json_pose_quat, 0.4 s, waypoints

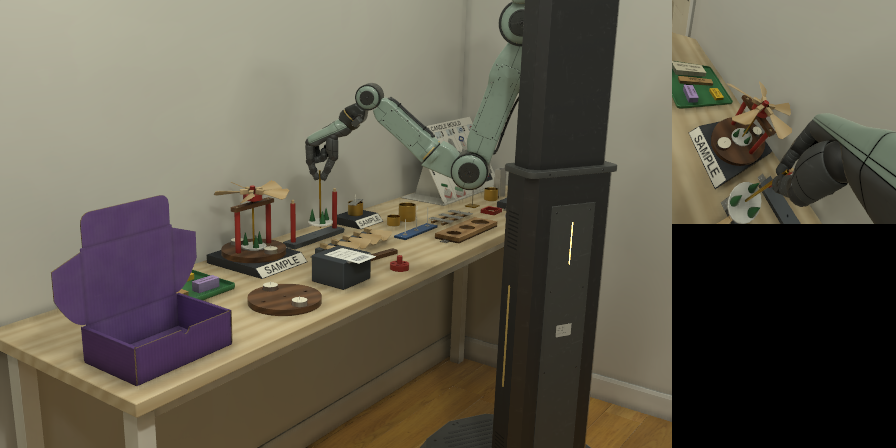R 383 443 244, 4 5 -100, 58 81 6, 0, tips 20 47 148, 22 67 150, 8 53 76, -13 51 68. Base. Camera -1748 1264 735, 89 -36 -27, -38 -93 0
{"arm": {"position": [0.383, 0.443, 0.244], "rotation": [0.010, 0.304, 0.952, 0.027], "gripper": 0.000, "thumb": [0.020, 0.047, 0.148], "index": [0.022, 0.067, 0.150], "middle": [0.008, 0.053, 0.076], "ring": [-0.013, 0.051, 0.068]}, "base": [0.000, 0.000, 0.000]}

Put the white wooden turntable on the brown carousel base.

{"arm": {"position": [0.288, 0.483, 0.253], "rotation": [0.009, 0.326, 0.945, 0.025], "thumb": [0.020, 0.054, 0.146], "index": [0.024, 0.059, 0.147]}}
